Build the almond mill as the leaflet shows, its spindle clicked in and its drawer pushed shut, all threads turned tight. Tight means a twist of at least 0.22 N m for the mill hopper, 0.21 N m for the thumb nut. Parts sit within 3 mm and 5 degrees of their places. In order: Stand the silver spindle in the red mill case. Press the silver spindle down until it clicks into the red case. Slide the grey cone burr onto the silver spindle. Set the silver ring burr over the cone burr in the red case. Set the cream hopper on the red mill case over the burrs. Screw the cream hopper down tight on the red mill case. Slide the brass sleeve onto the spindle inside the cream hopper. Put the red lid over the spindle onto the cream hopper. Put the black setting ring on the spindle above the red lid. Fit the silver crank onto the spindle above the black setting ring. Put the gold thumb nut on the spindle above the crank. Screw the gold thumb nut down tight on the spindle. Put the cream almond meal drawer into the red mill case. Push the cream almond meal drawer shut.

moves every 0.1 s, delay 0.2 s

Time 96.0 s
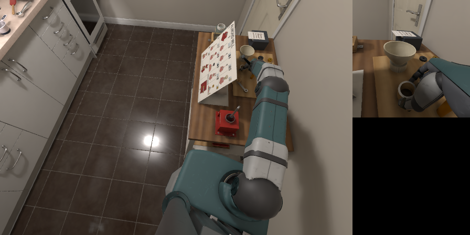C566 R618703433472588537580500560025t515519624i515574625m506544573e585611323 E524566

R500486500i501495499m500500497
R500477498t501506500i501494499m500500497
R500469495i500494499m500500497
R502464487500501500500
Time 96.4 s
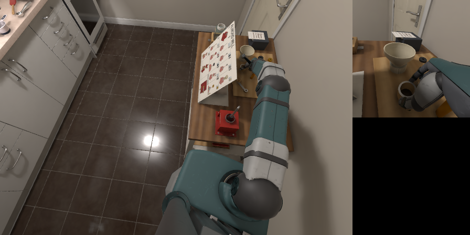C566 R618699432472588537580500560025t515519624i516574625m506544569e585605323 E524566

R503464474500502500500
R504466463500503500500
R504468458499503500500
R504470457499503500500
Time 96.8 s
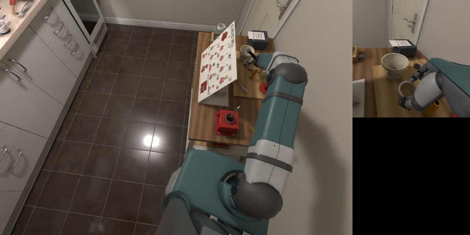C566 R619684424473588539581499558024t515519625i515574625m506544567e585584318 E524566

R505471457499503500500
R505471456499504500500
R505471456499504501500
R504471456499504500500
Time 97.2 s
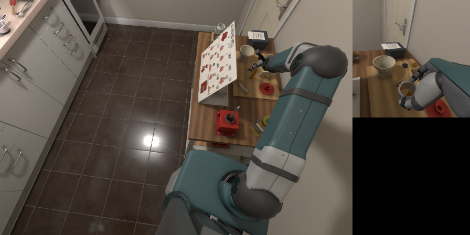C566 R621671405475588540584499554024t515519625i515574625m506544567e585563307 E524566

R504471456500504500500
R505471456500505500500
R505471456499505500500
R505471456499505500500
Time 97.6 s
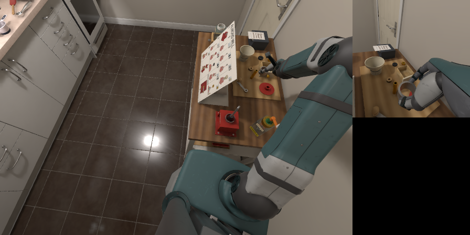C566 R623660389477588541587499549024t515519625i515574625m507544567e583551296 E524566

R505471456499505500500
R505471456499505500500
R506471456499506500500
R506471456499506501500
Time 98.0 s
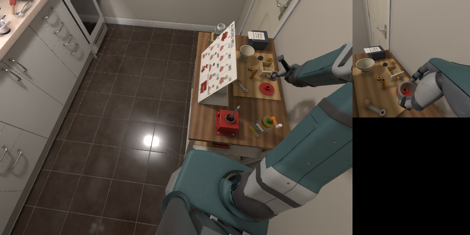C566 R625645367481588543591499542024t515519625i515574625m506544567e576536276 E524566

R506471456499507501500
R506471457500507500500
R506472458500507500500
R505474461499507500500t500506499
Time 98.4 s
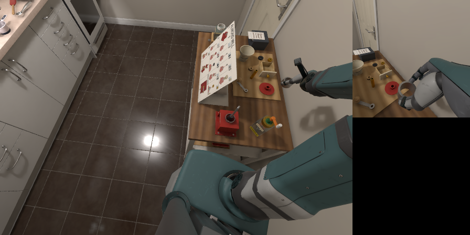C566 R628633348485588545595500532024t515519625i515574625m506544567e567529259 E524566

R505476464499506500500
R504483474499505500500
R503492488
hold
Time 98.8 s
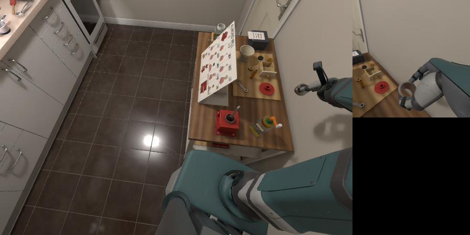C566 R629622332489588546597500523024t515520625i515574625m506544567e557526246 E524566

hold
hold
B500500501
B499500505
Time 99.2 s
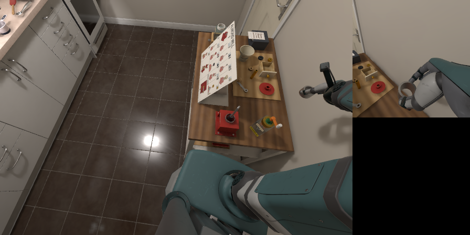C566 R630621330490588546598500522024t515520625i515574625m506544567e556526245 E524566

B499500511
B498500517
B498500522
B497500527
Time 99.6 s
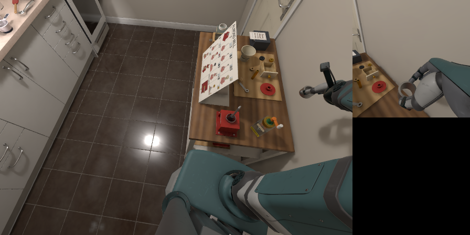C566 R630621330490588546598500522024t515520625i515574625m506544567e556526246 E524566

R499500500 B496500532
B496500537
R499499500 B495500542
B495500547
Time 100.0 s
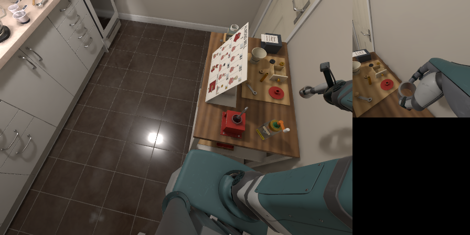C566 R630621330489588546597500522024t515520625i515574625m506544567e556526245 E524566

B494500552
R500499500500500500500 B494500556
B493500560
B493500563
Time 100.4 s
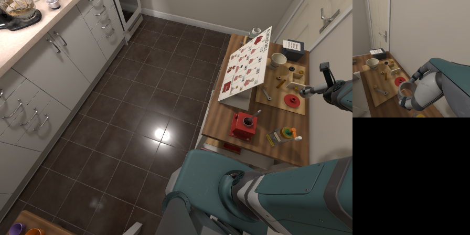C566 R630621330489588546597500522024t515520625i515574625m506544567e556526245 E524566

B492499567
R499500500 B492499571
B492499574
B492499576
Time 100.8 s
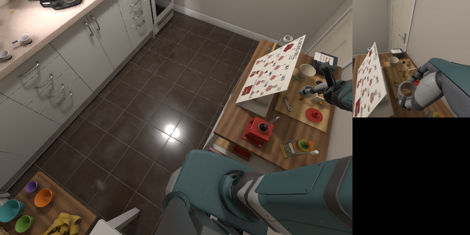C566 R630621331489588546597500522024t515520625i515574625m506544567e556526245 E524566

B491499578
B490499580
B490499581
B491499583
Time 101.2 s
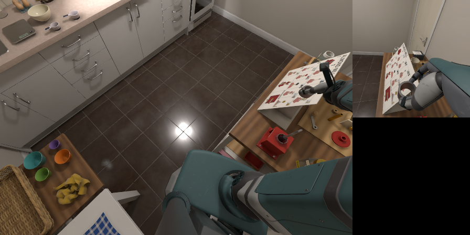C566 R629621331489588546597500522024t515520625i515574625m506544567e556526245 E524566

B491499584
B491499585
B490499585
B490499585
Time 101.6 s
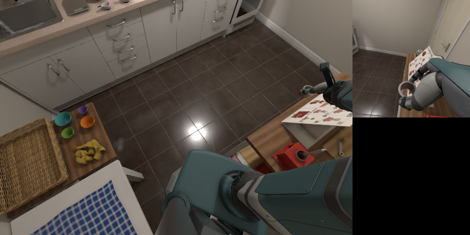C566 R629621331489588546597500522024t515520625i515574625m506544567e556526245 E524566

B490499585
B491499583
B491499582
B491499581
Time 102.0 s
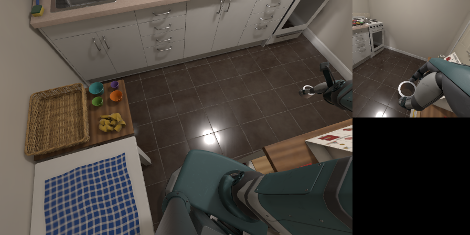C566 R630621331489588546597500522024t515520625i515574625m506544567e556526246 E524566

B491499579
B492499576
B492499574
B492499571
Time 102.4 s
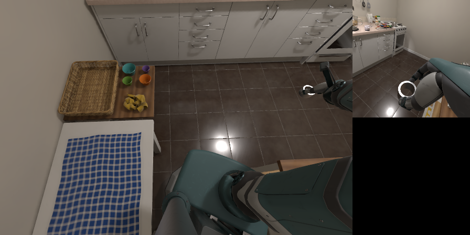C566 R630621331489588546597500522024t515520625i515574625m506544567e556526245 E524566

B492499568
B493499564
Rt499505499 B494499561
B494499557
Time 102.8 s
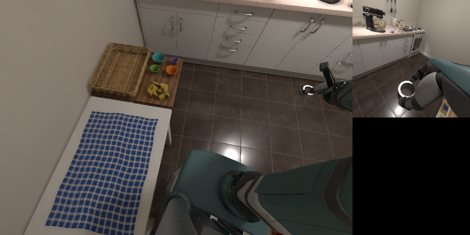C566 R630621331489588546597500522024t515520625i515574625m506544567e556526246 E524566

B494499553
R500499499 B495499548
B495499543
B496499538
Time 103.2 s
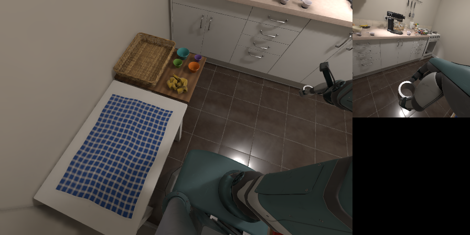C566 R630621331489588546597500522024t514519624i515574625m506544567e556526245 E524566

B496499533
R500500500 B497499528
Rt502506499 B498499523
B499499518
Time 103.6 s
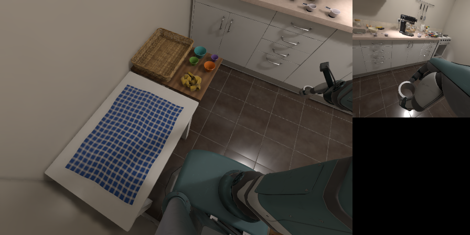C566 R630621330489588546597500522024t513519624i515574625m506544567e556526245 E524566

R501500500 B499499513
B499499507
B501499501
B505499496
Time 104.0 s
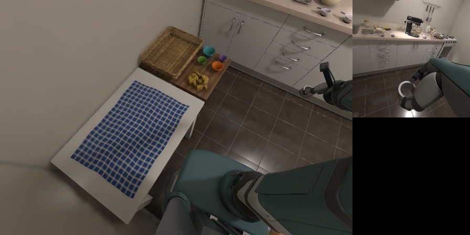C566 R630621330490588546598500522024t515519624i515574625m506544567e556526245 E524566

B511499491
B517499488
B524499485
B530499482
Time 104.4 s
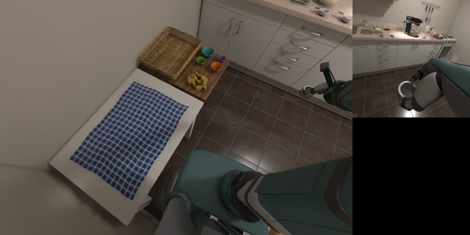C566 R630621330490588546598500522024t515519624i515574625m506544567e557526247 E524566

B535499478
B540499474
R501500500 B545499469
B549499464
